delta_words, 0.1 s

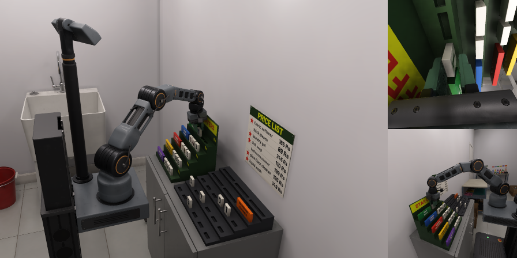R 56 751 1636, 14 99 6, -92 16 -35, 22. Base. Camera 978, 2 42 91, 100 -4 0

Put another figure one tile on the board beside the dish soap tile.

R right 0 tipaway 0 open 9 B500500500
